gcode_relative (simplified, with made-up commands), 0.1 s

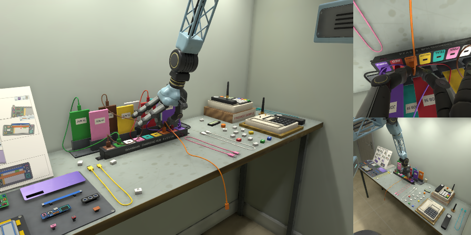R 629 546 895, 25 25 -94, -38 92 14, 4, tips 0 -13 175, 30 126 156, 0 15 178, -30 129 153. Base. Camera -398 589 1231, 95 -9 -29, -9 -100 0

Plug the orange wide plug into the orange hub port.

G91 G1 X0.0 Y0.0 Z0.0 A0.0 B0.0 C0.0 S11.3
M100 (thumb) 0.0 -1.1 -0.5
M100 (middle) 0.0 1.5 -0.2
